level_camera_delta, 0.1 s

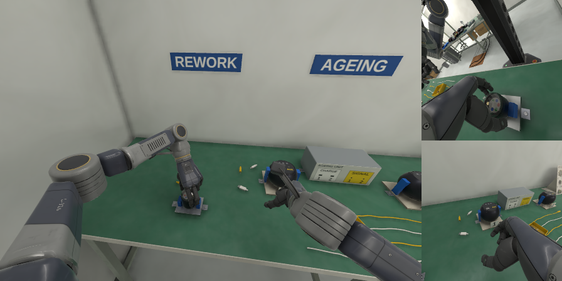R 192 429 325, -35 85 40, 75 0 66, 29, tips 15 16 124, 15 77 125, 6 43 74, -10 40 66, -21 39 60. L -85 523 411, 0 100 -1, -49 1 87, 70, tips 23 -4 124, 22 -91 125, 4 -88 125, -10 -42 58, -22 -41 52. Base. Camera 1372, 0 56 83, 100 0 0

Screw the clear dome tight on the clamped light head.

R500500500500500500499t500500500i500500500m500500500l500500500 L500500500500500500504t493502500i502500500m502497500r500501504l500501504 B500500500
